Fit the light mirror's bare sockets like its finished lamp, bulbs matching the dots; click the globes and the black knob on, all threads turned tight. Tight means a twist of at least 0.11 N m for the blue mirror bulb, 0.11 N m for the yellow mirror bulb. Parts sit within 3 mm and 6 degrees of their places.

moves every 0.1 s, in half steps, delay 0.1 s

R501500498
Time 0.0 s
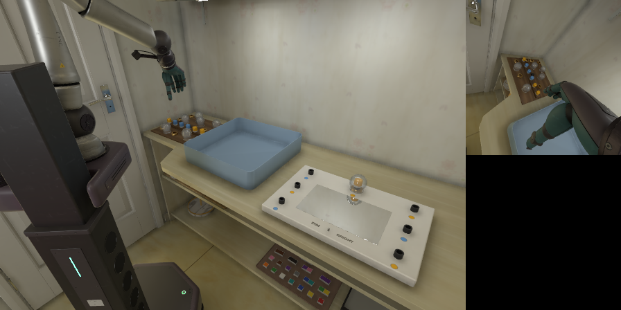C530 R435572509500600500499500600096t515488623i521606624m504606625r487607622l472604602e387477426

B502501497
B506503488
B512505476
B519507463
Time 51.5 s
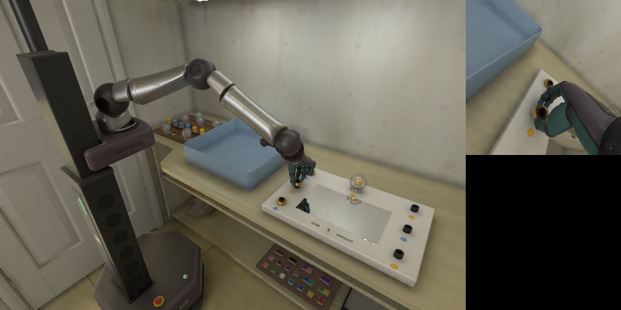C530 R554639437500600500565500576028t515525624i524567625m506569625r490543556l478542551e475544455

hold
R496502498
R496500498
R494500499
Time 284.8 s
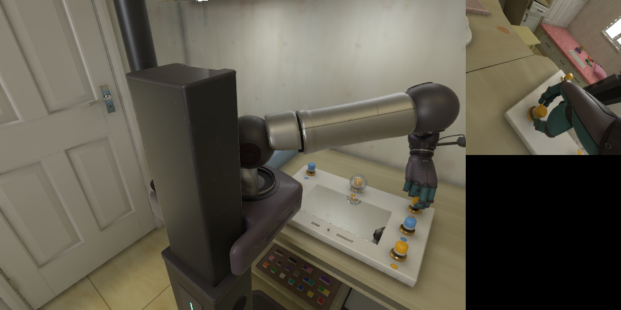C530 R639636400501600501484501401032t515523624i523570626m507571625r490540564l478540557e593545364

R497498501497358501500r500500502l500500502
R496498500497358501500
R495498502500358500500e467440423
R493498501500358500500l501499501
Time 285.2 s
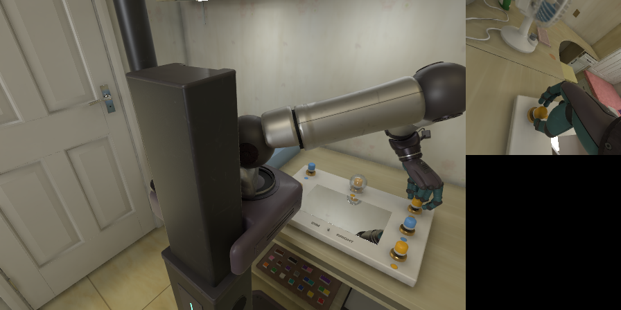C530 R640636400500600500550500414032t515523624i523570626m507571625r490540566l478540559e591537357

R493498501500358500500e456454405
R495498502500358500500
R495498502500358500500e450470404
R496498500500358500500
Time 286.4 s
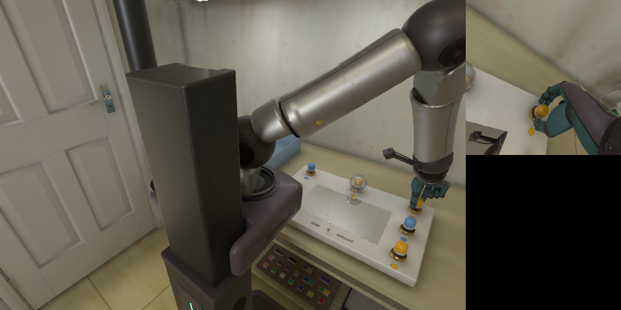C530 R639636400500600500576500565032t515523624i523570626m507571625r490540566l479539560e577513350

R500492500500442500500
R497496501500410500500
R496500498499384502500
R493500496499368502500
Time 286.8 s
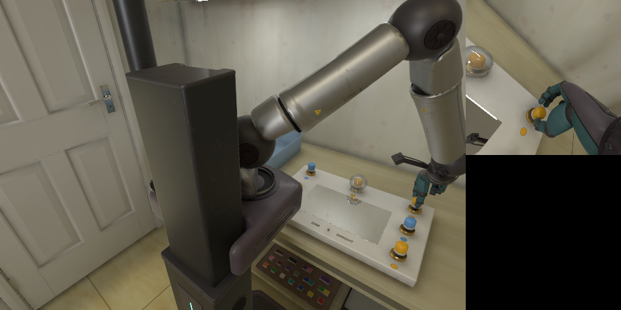C530 R640635401502600500548499588032t515523624i523570626m507571625r490540566l479539560e578512362

R492500493498362504500e546574528
R494500494499358502500e546584532
R494500494499358502500e548592542
R495500497499358502500
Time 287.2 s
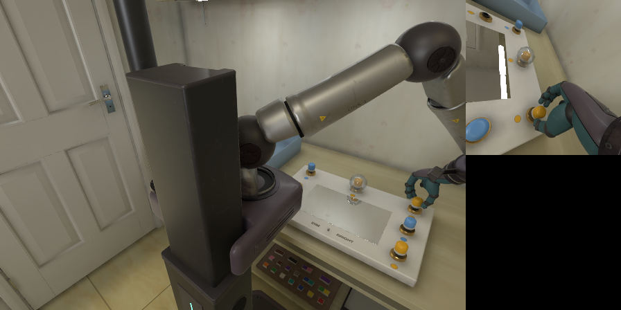C530 R639636400501600500465500594033t515523624i523570626m507571625r490540566l479539560e587525368

R496498498499358502500
R496498498499358502500
R498498499499358502500
R497498501499358502500
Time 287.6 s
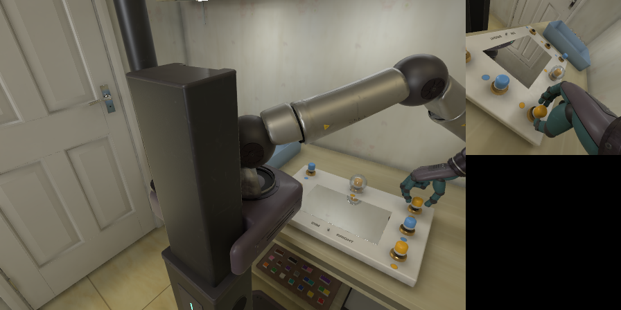C530 R639636399501600500409501541033t515523624i523570626m507571625r490540566l479539560e592539377

R498498504499386502500
R498498504499428502500
R496498503
hold
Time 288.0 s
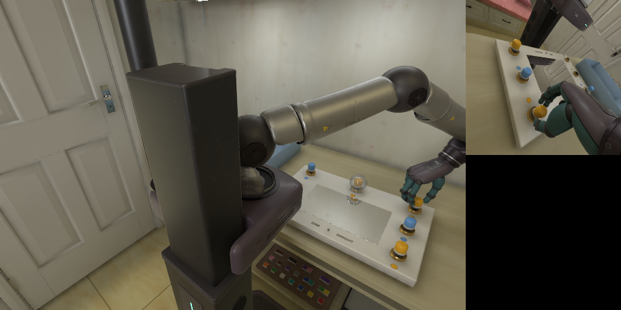C530 R639636400500600500400500493033t515523624i523570626m507571625r490540566l479539560e592544385

hold
hold
Rt500501500i500498500m500498500
Rt500510500i500494500m500494500
R496500498
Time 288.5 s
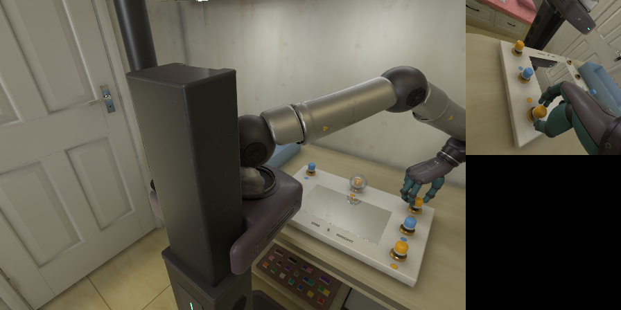C530 R639636400500600500400500492031t515524624i523569626m507570626r490540566l479539560e592544386

R496500498501502498500t500504500i500494500m500494500
Ri500498499m500499499
R496498500500504500500t501512497i499495498m499495498r500500498l500500499
R496498500500510500500t502523492i499491497m499492496r500500497l500500497
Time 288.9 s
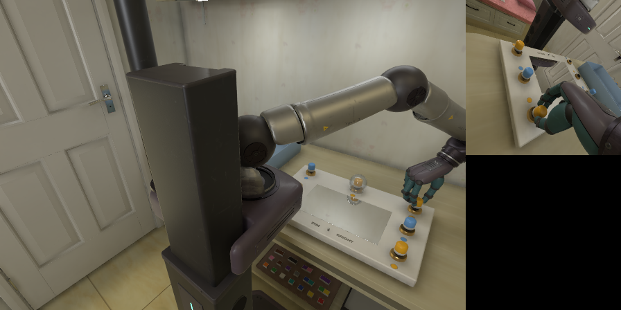C530 R639636400500600500400500492021t515528625i524564626m507564625r490540566l479539560e592543385

R496498500500528500500t503527489i499489496m499489495r500500497l501500497
R496498500500550500500t503526490m500490496r500500497
R496498500500582500500t503526490i498488496m500489496r500500497l501501498
R495498502502610501500r500500497l500500498e495462443
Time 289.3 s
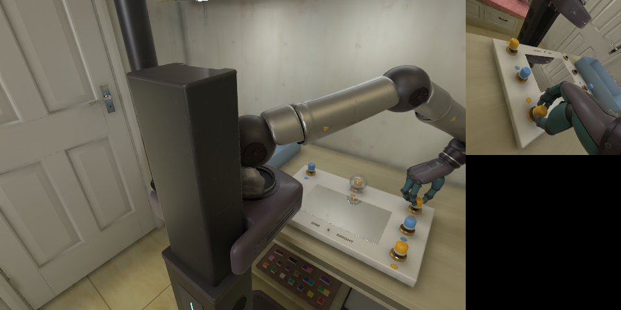C530 R639636400500600500400501509017t515530624i524562625m506563624r490540562l479539556e592542382

R495498502502630501500r500500497l500500498
R495498502502638501500t504527490r500500497l500500498
R496498503502642501500
R496498503502644501500r500501498l500501498
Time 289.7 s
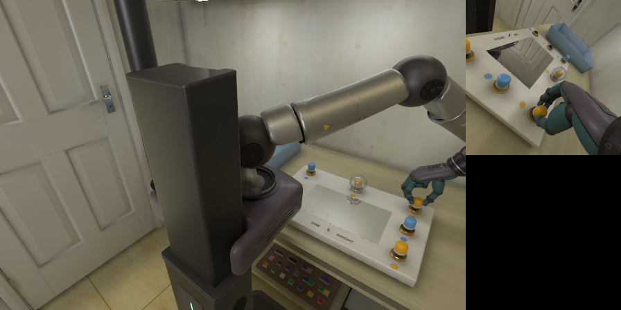C530 R639636400501600500422501563017t514530624i524562625m506563625r490540559l479540554e591535374

R496498503502644501500e458410456
R498498504502644501500
R498498504500644500500t504527490r499501499l500501499
R498498504500640500500
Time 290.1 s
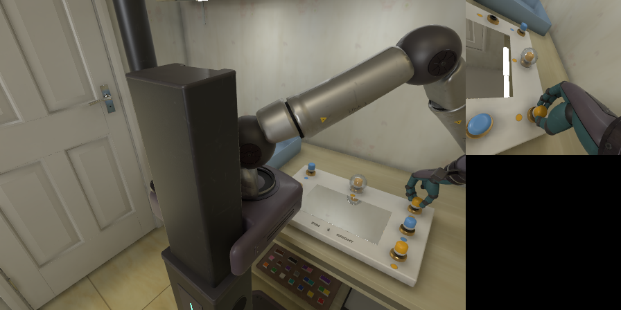C530 R639636400500600500488500599017t515529624i524562625m506562625r491541557l479540552e585521366

R497498501500614500500
R497498501500586500500i498490497m500491496r500501499
R497498501500562500500e484480484
R497498501500550500500
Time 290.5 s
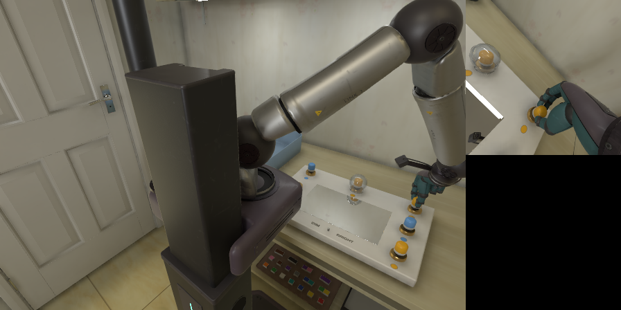C530 R639636400500600500551500586017t515529624i524561625m506562625r490542557l478541551e579512362

R499498502500544500500
R498502504500544500500t505526491r500501499
R495504502500542500500
R495502502499542502500t506525491i498491497m499491496e500582326
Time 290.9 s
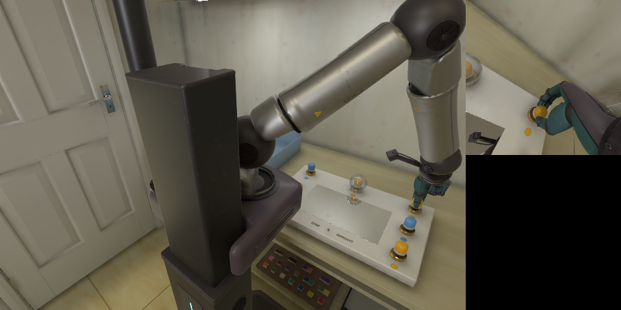C530 R639636400500600500572500569017t513529624i524561625m507563625r490543556l478541551e577511358

R498498499500542500500i498492497
R501496498500542500500t510525491i498491497m499488496e498580387
R503496499501542498500t511526490m499487495
R503496499501542498500i498490496
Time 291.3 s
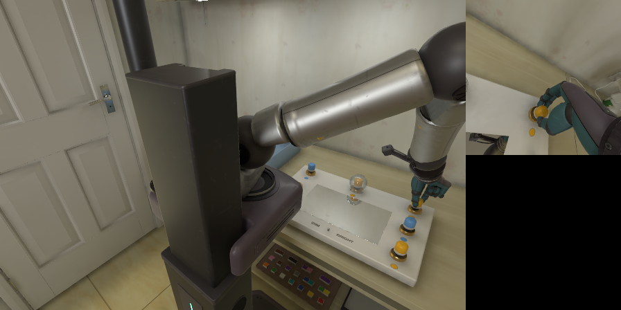C530 R639636400499600499587501550017t511530624i524561625m507564625r490543556l478541551e577524333

R503498499501542498500
R501498498501548498500t511527490e512526495
R501498498500570500500
R501498498500592500500e531528535
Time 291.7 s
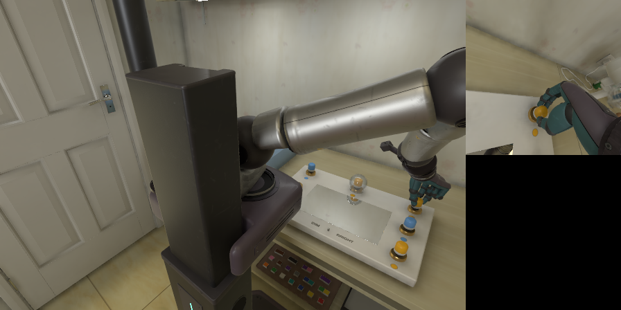C530 R639636400500600500595500531017t511530624i524561624m506564625r490543556l478541551e578528331

R501498498498602499500t513527490i498489497
R501498498499602497500
R500498500498592499500t517527490e536526563
R498498504498578499500t517525491i497489496m499491497
